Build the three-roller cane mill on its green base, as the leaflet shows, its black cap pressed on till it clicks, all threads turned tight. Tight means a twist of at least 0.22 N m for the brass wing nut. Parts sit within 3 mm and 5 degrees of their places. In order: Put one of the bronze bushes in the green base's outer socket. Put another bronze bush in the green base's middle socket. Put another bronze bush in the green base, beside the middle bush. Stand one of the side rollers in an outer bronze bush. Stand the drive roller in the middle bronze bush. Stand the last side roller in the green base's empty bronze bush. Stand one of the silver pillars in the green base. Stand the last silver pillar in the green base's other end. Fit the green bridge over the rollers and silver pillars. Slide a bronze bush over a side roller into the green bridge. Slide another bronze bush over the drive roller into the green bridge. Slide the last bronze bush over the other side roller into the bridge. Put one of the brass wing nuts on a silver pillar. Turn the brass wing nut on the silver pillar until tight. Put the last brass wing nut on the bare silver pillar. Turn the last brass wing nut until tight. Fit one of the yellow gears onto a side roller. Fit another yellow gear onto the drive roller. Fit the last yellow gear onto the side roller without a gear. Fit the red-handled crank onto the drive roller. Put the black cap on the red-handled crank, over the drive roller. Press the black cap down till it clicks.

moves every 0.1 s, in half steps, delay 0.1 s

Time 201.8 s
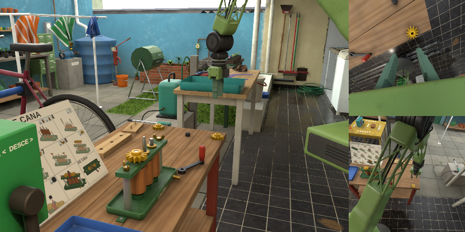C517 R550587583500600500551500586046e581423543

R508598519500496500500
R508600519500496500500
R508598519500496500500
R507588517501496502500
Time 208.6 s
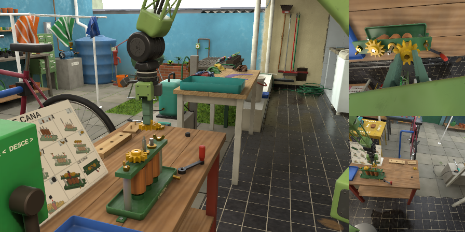C517 R479579479500600501519499598026e532416448

R479468457500522500500
R485482469500516500500
R492496484
R496508493498504501500
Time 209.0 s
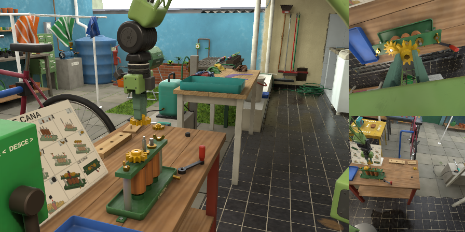C517 R475573470500600501533499594026e532414443

hold
R499502498500500500500
hold
hold
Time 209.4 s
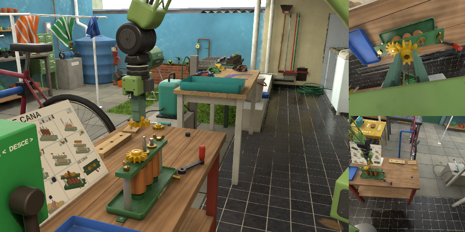C517 R474574470500600500534500594026e532414443

hold
hold
R501498502
R502498503
hold
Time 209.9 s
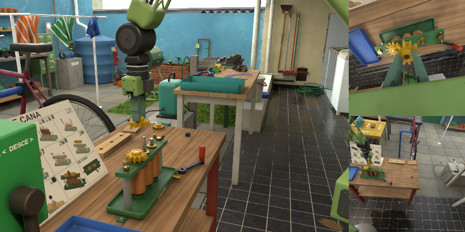C517 R474574470500600500534500594026e532414443

hold
hold
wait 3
R506514498
R511530495
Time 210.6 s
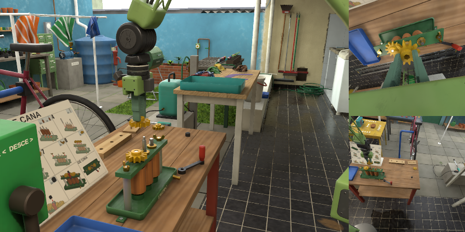C517 R475574470500600500534500594026e531415443

R513544494
R514548493500498500500
R511538495
R505526497
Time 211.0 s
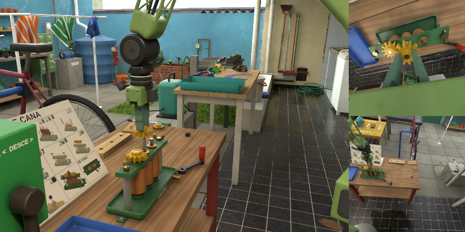C517 R477584469500600500533500594026e527419445

R502528499
R500536500
R500532500
R500524500
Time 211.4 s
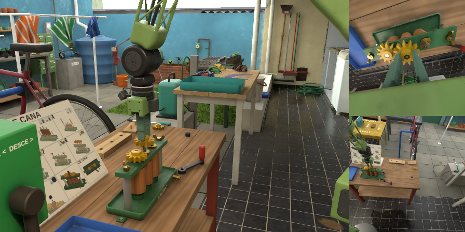C517 R478591469500600500533500594026e523424447

R500522500
R500520500
hold
hold
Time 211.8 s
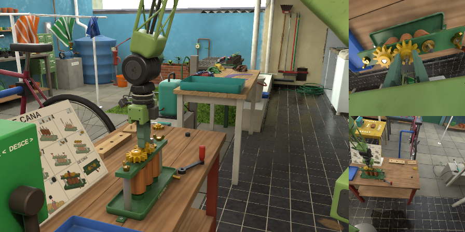C517 R478596469500600500533500594026e520427448

hold
R500500500500500500510
hold
hold
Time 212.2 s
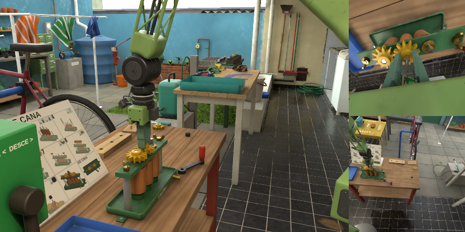C517 R478596469500600500533500594033e520427448

hold
R500492500
R500476500
R502454506
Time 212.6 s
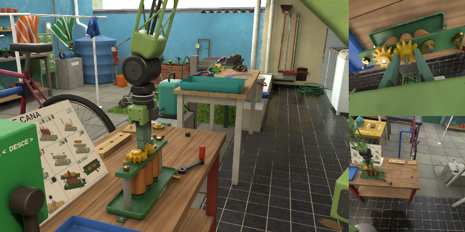C517 R478594469500600500533500594036e522425448

R501434516
R502438535500500500510
R502458554
R503486577
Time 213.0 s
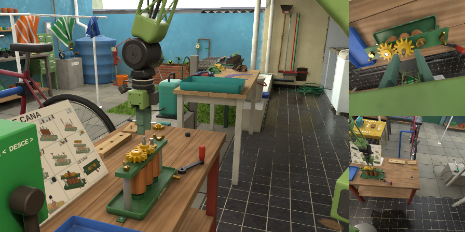C517 R478582474500600501533500594040e530418449

R501508595500502500500
R502524604
R503530606
R503530606
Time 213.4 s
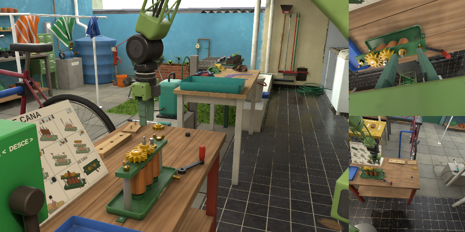C517 R478584495500600500534500594046e531425463

R503530606
R502530604500502500500
R502528604
R503528606
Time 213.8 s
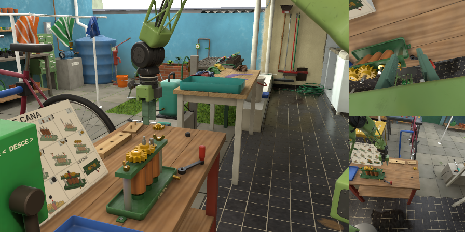C517 R479591517500600500534500594046e531434478

R503530606503502501500
R502530604
R502528604
R503530606
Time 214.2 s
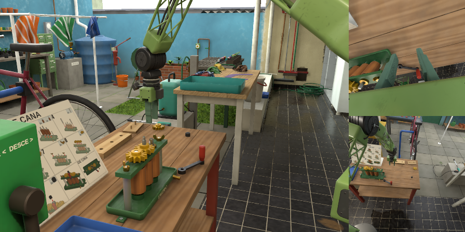C517 R479597540500600500535500594046e532445492

R503530606
R503530606
R502530604500502500500
R502530604
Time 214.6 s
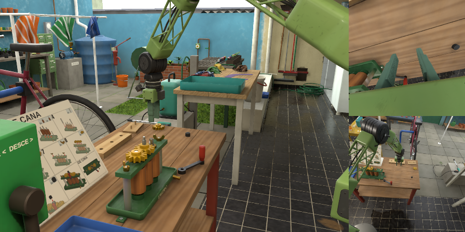C517 R480603563500600500535500594046e534459506

R503530606
R505528605
R503528606
R502530604503502501500
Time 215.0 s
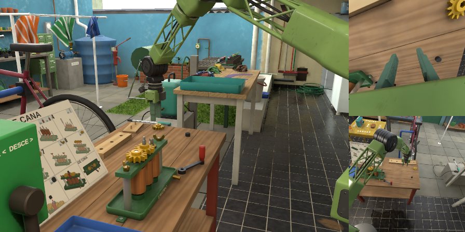C517 R480609586501600500536500593046e537475518

R502532604
R502530604
R503530606
R502530597
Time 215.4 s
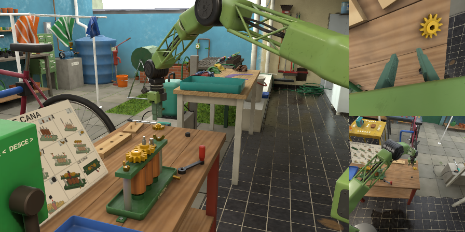C517 R481616609501600500537500593046e539497530

R501526581501502502500
R501524557
R499524532
R499518513
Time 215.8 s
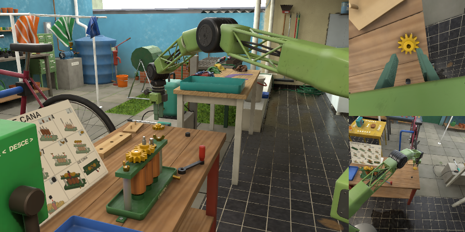C517 R481621625500600500538500593046e541515536

R499510503
hold
hold
R497516499
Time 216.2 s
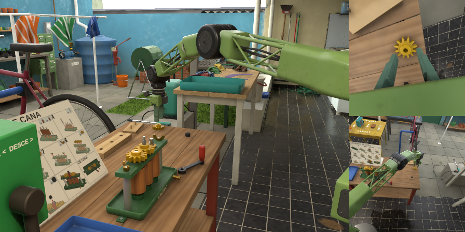C517 R481623625500600500538500593046e541517536

R496532498500498500500
R496540498
R499532498
R500520500
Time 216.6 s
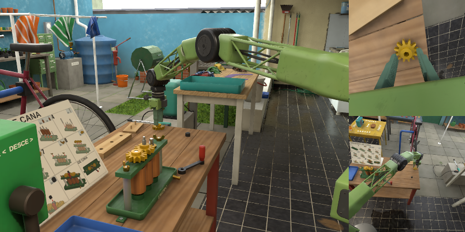C517 R480630625500600500537500593046e540522537

hold
hold
R500500500500500500460
R500500500500500500460
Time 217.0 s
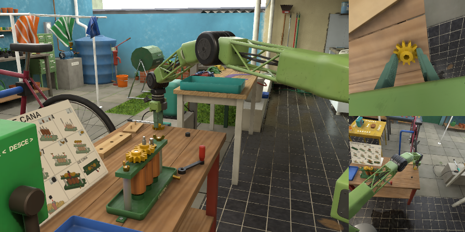C517 R480631625500600500537500593046e540523537

R500500500500500500460
R500498500500500500466
hold
hold
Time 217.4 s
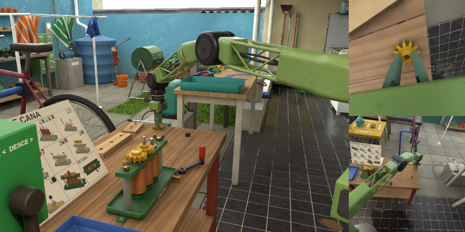C517 R480631625500600500537500593026e540523537

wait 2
R501488497
R501478490
R500470464500498500500
R499470436500496500500
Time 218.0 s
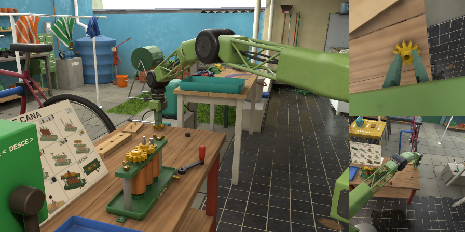C517 R481628623500600500537500593026e540515535

R498462413500494500500
R499458400499494498500
R500458395499494498500
R497458394499494498500
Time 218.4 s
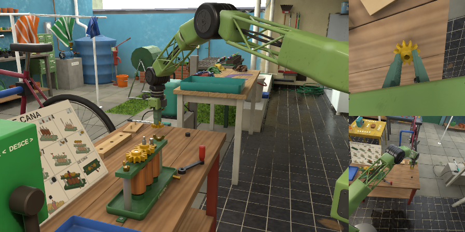C517 R480621604500600501533499595026e537490525

R497458394499494498500
R499458393498492501500
R499460393498492501500
R500458395499494498500
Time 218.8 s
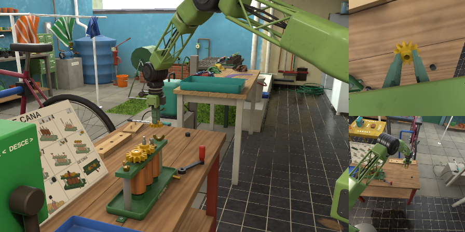C517 R480613581499600501528499596026e535469513

R497460394499494498500
R497458394499494498500
R498458396499494498500
R497460394497494499500
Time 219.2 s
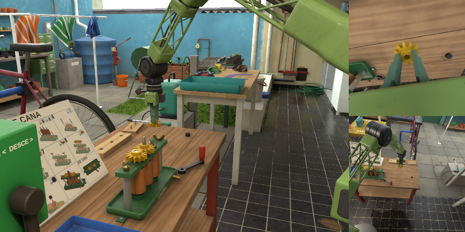C517 R480604558500600501523499597026e533453500

R499460393498494501500
R497460394500492500500
R498460396499492498500
R498460396499494498500
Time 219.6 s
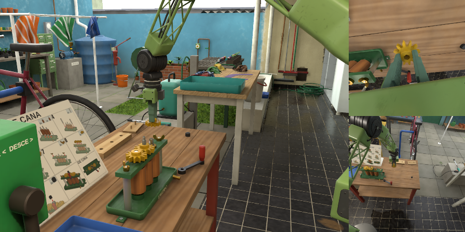C517 R479596535500600501518499598026e532439485

R498458396500494500500
R497458394498494501500
R497460394497494499500
R498460396499494498500
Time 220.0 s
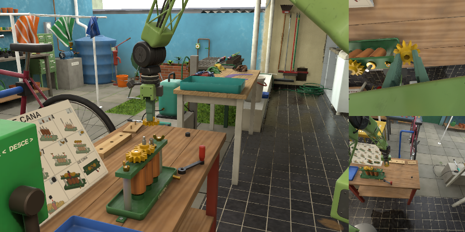C517 R479587512500600501514499599026e532428470

R498460396499494498500
R498462398500494500500
R498470413500494500500
R498476432
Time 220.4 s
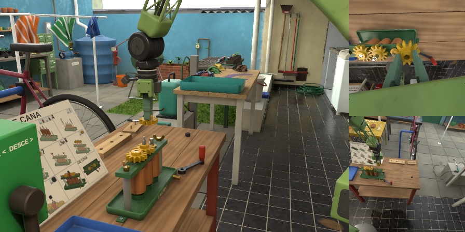C517 R479579490500600501509499600026e533418455

R498494461497498499500
R501508483
R499512496
hold
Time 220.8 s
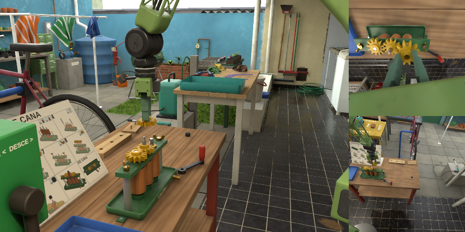C517 R479579482500600500508500600026e532418452

hold
hold
hold
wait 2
R506514498
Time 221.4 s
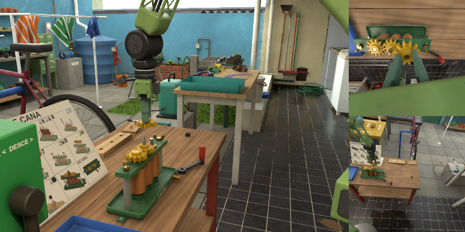C517 R479579482500600500508500600026e532418452

R513530498500498500500
R516544499
R518546498
R511538498
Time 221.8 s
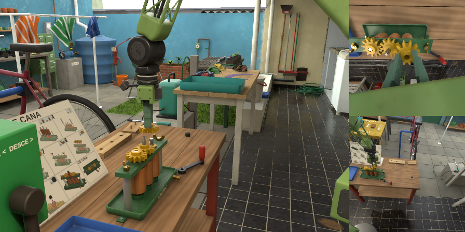C517 R481586482500600500507500600026e529422455

R504524499
R502520499
R500522500
R500522500
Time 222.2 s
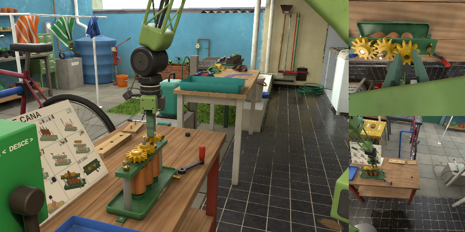C517 R482592482500600500507500600026e526426457

R500518500
hold
R500504500
hold
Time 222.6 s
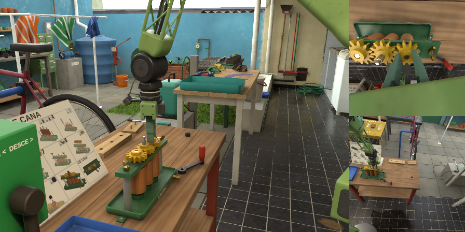C517 R482596482500600500507500600026e524428458

hold
R501500502500500500510
hold
hold
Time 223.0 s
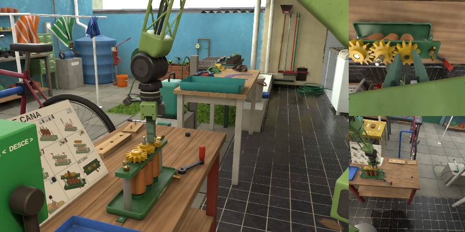C517 R482596482500600500507500600032e524428458

hold
R499496498
R500484500
R503470501
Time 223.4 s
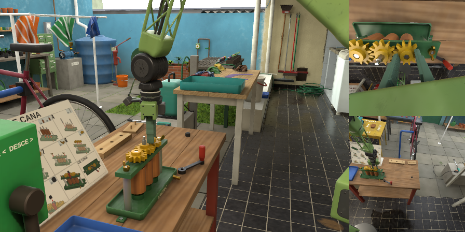C517 R482595482500600500507500600036e525427457

R508464504500506500500
R511466509498514501497
R516478513495534503500
R520492516493554507500
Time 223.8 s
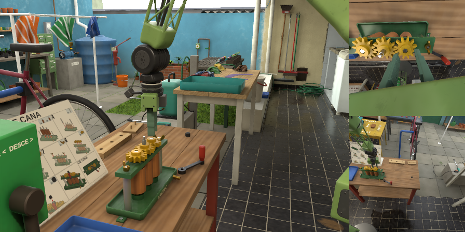C517 R484588483499600499515501599033e531422457

R525502520492564506500
R530508523489566505500
R531512525488568503500
R532512527488568503500
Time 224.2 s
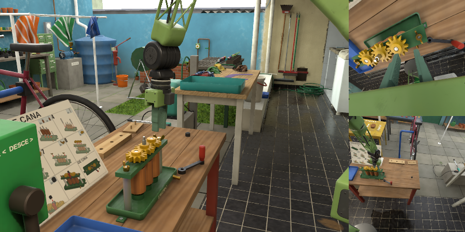C517 R490589488493600494559509580033e535422465

R531510525485568503500
R531510525485568503500
R531512525484566501500
R531512525483566499500
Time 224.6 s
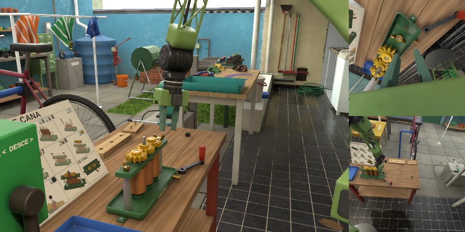C517 R497591493487598488590517539033e541423473

R530514523482566498500
R529516522481566496500
R525518520481566496500
R522518519478566495500
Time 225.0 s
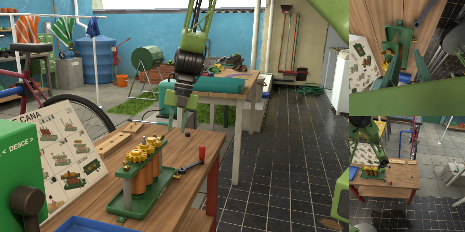C517 R503594498481597482598517488033e545426482

R521520517478564495500
R521524517477562494500
R523530516478558493500
R521538517479550494500
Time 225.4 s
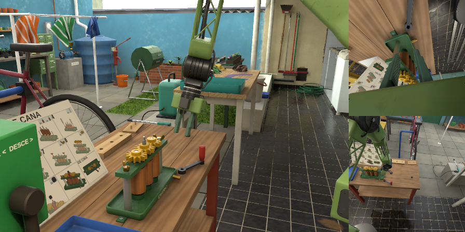C517 R508599502475594476581507442033e548431492

R524562518488530496500
R525586520
R516594513
R507584507
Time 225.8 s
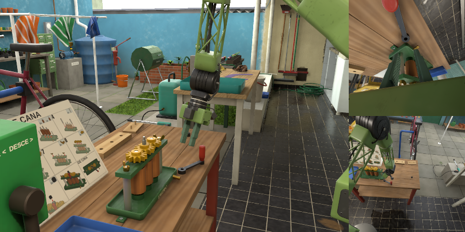C517 R512614506473593474569500428033e545445504

R501560502
R500536500
R502516499
hold
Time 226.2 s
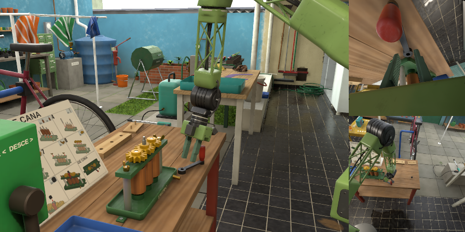C517 R513626506473593474569500428033e542453508

R500500500
hold
R498502501
R497516499500502500500
R496532498
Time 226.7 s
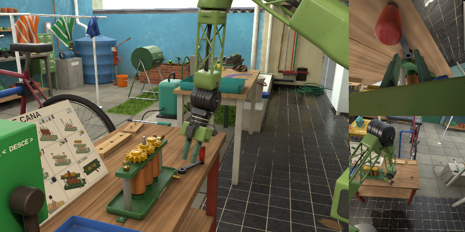C517 R513626506473593474569500428033e541454509

R497538499500502500500
R498532501
R500518500
hold
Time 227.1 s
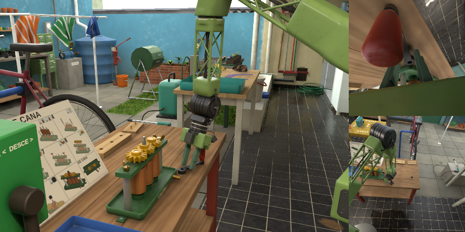C517 R512634506473593475568500427033e539460511

R500502500500500500467
hold
R499500498
R499500498
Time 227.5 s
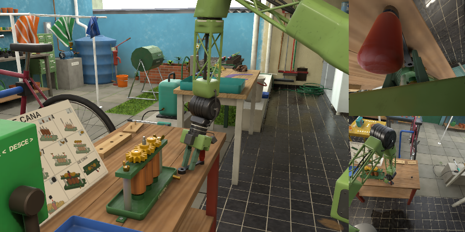C517 R512634506473593475568500427016e539460511

hold
hold
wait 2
R500486500
R500468500
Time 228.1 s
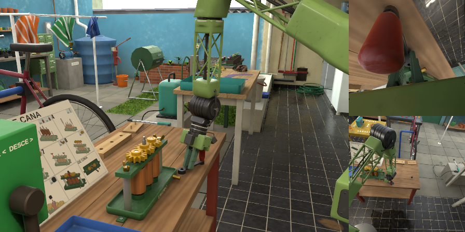C517 R512634506473593475568500427015e539459510

R502438499
R499416498
R496402493
R490400485
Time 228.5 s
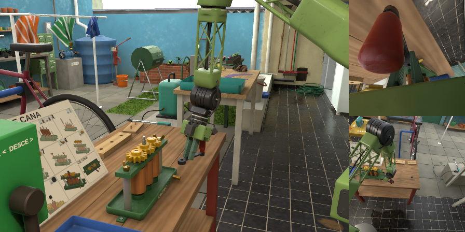C517 R512619506473593475568500427015e545445503

R483404475500504500500
R478410467500508500500
R472418461499518498500
R465426454501528497500
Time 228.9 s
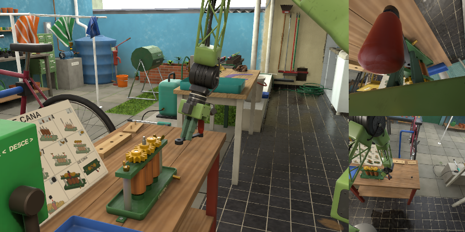C517 R508599500472593476565500424015e549428488

R459434445502534499500
R454440437502534499500
R452446431500534500500
R452448431500532500500
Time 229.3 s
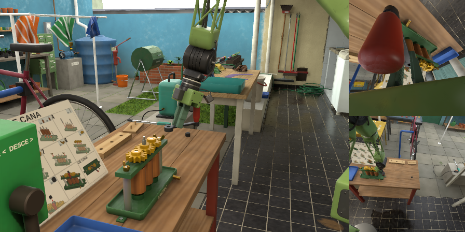C517 R499585487468593484544500410015e548415470

R454452434498530501500
R457460442499526503500
R467478454499520503500
R479498468500516500500
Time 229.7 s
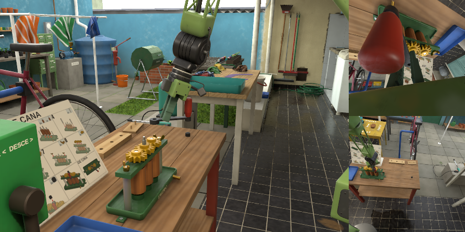C517 R489576474464593492524500403015e546409455

R487514484
R494520494500502500500
R500514500
hold
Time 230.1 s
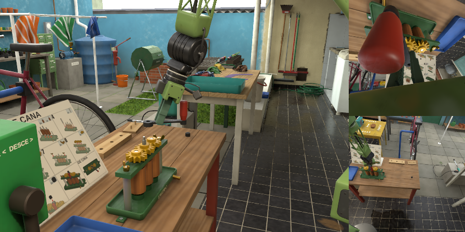C517 R487579471463593493518500402015e543411454

hold
hold
hold
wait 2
R493514497
